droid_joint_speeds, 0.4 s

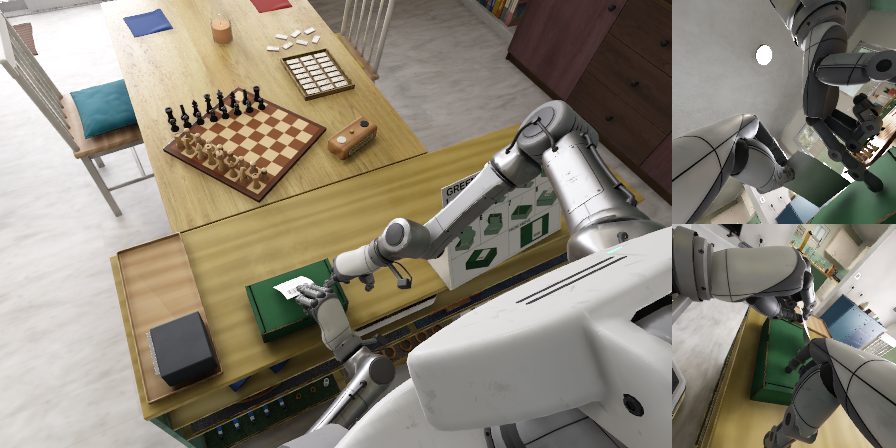R joints 69 48 -124 104 -24 -14 98, 470 -105 823, 0 0 -100, 40 92 0, 60, tips 10 -1 134, 16 103 136, 7 47 80, -11 43 72. L joints 4 8 -66 101 85 83 -105, 477 14 893, 83 37 -41, -46 3 -89, 0, tips 18 -46 134, 18 -57 135, 7 -48 68, -11 -46 61. Torso joints 844. Base. Camera 73 176 1779, 50 -29 -82, -43 -90 6

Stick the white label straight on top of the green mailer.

[0.00, 0.00, 0.00, 0.00, 0.00, 0.00, 0.00, 0.42, 0.000, 0.000, 0.000, 0.000, 0.000, 0.000, 0.000, 0.000, 0.000, 0.000, 0.000, 0.000, 0.08, 0.06, -0.10, -0.26, -0.22, 0.03, 0.50, 1.00, 0.000, 0.000, 0.000, 0.000, 0.000, 0.000, 0.000, 0.000, 0.000, 0.000, 0.000, 0.000, 0.000, 0.000, 0.000, 0.000]
